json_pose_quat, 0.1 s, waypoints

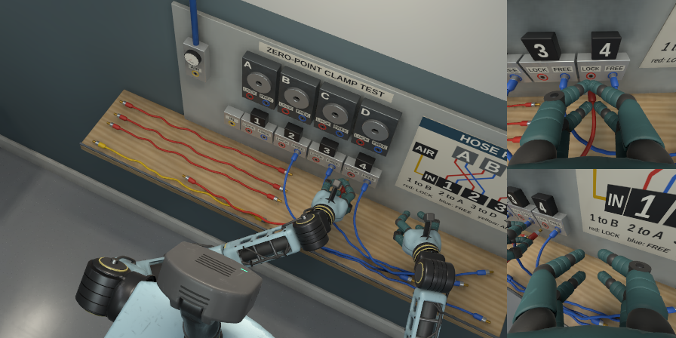R 588 -274 172, 77 35 -53, 41 -91 0, 17, tips 19 -17 131, 19 16 131, -19 17 131, -19 -17 131. L 610 -83 145, 89 -5 -46, -6 -100 0, 0, tips 19 2 131, 19 -6 133, -19 -6 132, -19 11 133. Base. Camera -239 -220 1559, 48 22 -85, 44 -90 2
{"right": {"position": [0.588, -0.274, 0.172], "rotation": [0.103, -0.856, -0.183, -0.473], "gripper": 0.017, "thumb": [0.019, -0.017, 0.131], "index": [0.019, 0.016, 0.131], "middle": [-0.019, 0.017, 0.131], "ring": [-0.019, -0.017, 0.131]}, "left": {"position": [0.610, -0.083, 0.145], "rotation": [0.014, 0.854, -0.024, 0.519], "gripper": 0.000, "thumb": [0.019, 0.002, 0.131], "index": [0.019, -0.006, 0.133], "middle": [-0.019, -0.006, 0.132], "ring": [-0.019, 0.011, 0.133]}, "base": [0.000, 0.000, 0.000]}

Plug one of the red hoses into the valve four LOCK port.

{"right": {"position": [0.588, -0.273, 0.173], "rotation": [0.100, -0.857, -0.178, -0.473], "index": [0.019, 0.017, 0.131], "ring": [-0.019, -0.017, 0.132]}, "left": {"position": [0.620, -0.083, 0.146], "rotation": [0.025, 0.847, -0.042, 0.530], "thumb": [0.019, -0.029, 0.107], "index": [0.019, 0.040, 0.088], "middle": [-0.019, 0.039, 0.089], "ring": [-0.019, -0.038, 0.089]}, "base": [0.000, -0.001, 0.000]}
